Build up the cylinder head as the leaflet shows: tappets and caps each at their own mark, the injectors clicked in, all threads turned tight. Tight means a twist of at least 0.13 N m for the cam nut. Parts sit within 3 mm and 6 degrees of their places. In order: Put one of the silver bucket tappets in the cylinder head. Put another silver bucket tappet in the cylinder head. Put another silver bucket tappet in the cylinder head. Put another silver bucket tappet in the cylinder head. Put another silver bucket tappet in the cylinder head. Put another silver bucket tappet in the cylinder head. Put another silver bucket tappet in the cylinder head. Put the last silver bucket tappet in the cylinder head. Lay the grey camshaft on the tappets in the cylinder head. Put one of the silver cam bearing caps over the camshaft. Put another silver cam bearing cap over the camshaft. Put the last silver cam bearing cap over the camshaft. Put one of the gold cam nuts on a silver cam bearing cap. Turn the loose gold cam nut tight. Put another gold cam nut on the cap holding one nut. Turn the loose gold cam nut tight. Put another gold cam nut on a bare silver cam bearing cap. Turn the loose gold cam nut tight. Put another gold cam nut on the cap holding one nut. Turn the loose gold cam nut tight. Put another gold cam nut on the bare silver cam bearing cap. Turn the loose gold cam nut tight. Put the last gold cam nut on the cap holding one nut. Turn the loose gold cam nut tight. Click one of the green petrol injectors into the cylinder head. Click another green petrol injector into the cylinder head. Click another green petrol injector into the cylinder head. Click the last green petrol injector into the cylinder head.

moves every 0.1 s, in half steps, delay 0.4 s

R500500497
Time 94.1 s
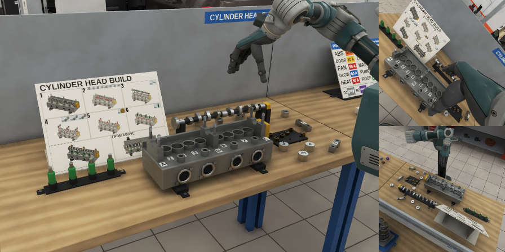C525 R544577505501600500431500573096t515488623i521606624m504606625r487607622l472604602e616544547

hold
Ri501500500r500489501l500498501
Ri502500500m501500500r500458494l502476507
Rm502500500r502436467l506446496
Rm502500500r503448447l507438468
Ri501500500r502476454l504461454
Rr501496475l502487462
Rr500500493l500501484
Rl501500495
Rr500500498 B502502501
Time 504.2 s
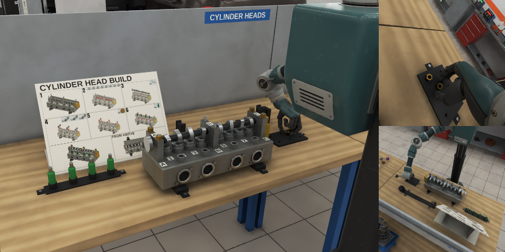C525 R605657582498600501588502453028t514526624i524569626m506569625r490541566l479539560e619562536

R502510493499500496500t501505500i500494500m500495500
Rt501505500i500494500m500495500
R503510492t501505500i500493500m500495500
Rt501506500i500493500m500495500
Rt501502500i500494499m500498500
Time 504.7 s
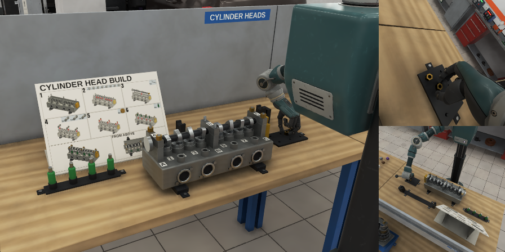C525 R605657582498600501588502453018t514528624i524561626m506562625r490541566l479539560e619562536

Rt502507498i499498498m500499499
Rt502513497i498498498m500497498r500500497l500500498
Rt503517495i498497498m500495497l501500497
R503506492r500500497
R505496490i499495499r500500497l501501497
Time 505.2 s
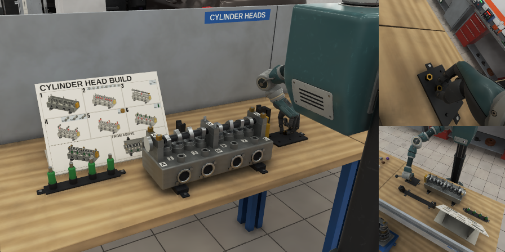C525 R605657582499600501588502453012t514528625i525553626m506557626r490541566l479539560e618562536

R506480492i499495498m499495498r500500497
R502458496t501514496i499494498m499494497l500500498
R499434496t500511497m500494498r500500497l500500498
R497412494500496500500t499509498i499496499m500495498l500500498
R500398494500484500500r500501497l500501498
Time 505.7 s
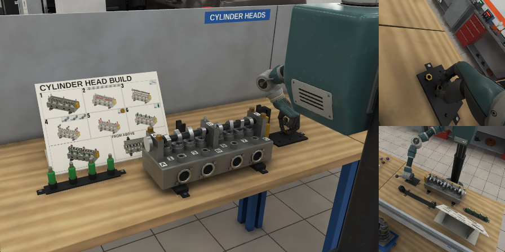C525 R605657582499600500588501453009t515531624i524554626m506558625r490540562l479540556e619562536

R500388494500464500500t500510497l500501498
R493392490501444499500t500512497i499495498m500494497e547418500
R482398481501430499500t500513496m500493497r499501499
R467412468501422499500t500513496i499494498l500501499
R453428456500420497500i499495498r500501499
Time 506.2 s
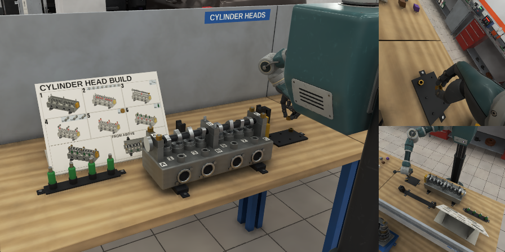C525 R606638582500600501591501459009t514531624i524554626m506558625r490541558l479540553e628550538

R440450444500420497500r500501499
R431470438501420499500
R427484434500420500500t502509498i499496499
R426492432500420500500t502505499
R426494432500420500500t501497503i500500501m500499503r500498510l501497509e484484501
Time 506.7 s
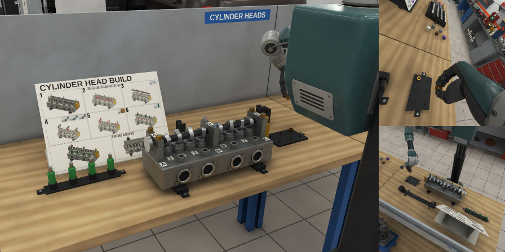C525 R598615575500600501598500521008t514532624i524553625m506558625r490542556l478542551e639531536

R425496431500420500500t500498503e484480501
R425496431500420500500t500499502m500498502
R429496435500424500500t500504500l500500502
R456496459500452500500t501505498i500498499m500497498
Rt501510496i499496498m500495497r500500498l500500498
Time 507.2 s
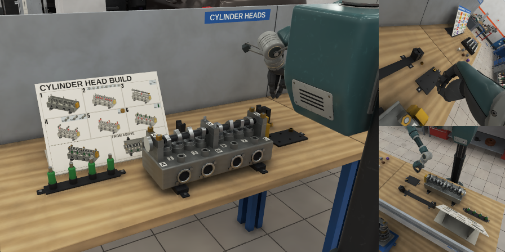C525 R580612559500600500560500580000t515540623i523550625m506552625r490541561l479540555e638526536

Rt501504498i500498499m500498498r500500497l501500497
Rm500498499
R500500497501500501500r500500497l501500497
Rl500501498
Rt500504499r500501498
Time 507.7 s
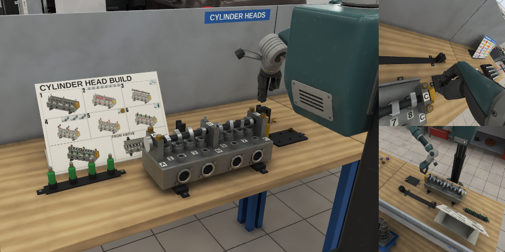C525 R568611549500600500522500598000t515542624i524550625m507550625r490541565l479539559e635523536

hold
R500488500t500499500i500503501m500503500
R504478504t500489501i501513502m500514501r500500502l500500502
R515484525500498500500t500480501i500521501m500522501r500501503e537508493
R529506549499494499500t500480500i500521499m500520500e554526491
R543528572496490496500t500487500r500500502l500500502e556532489
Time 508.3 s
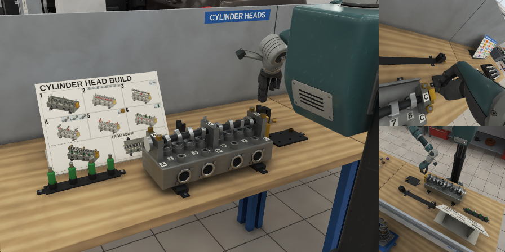C525 R569612550499600501522500598000t515541624i524550625m507550625r490541561l479540555e635524536

R548540584493484496500e556540486
R549546588495482494500r500499501e553540486
R549546588495480494500r500499501l500500501
R549546588495480494500
R549546588493478493500r500499501e517532495
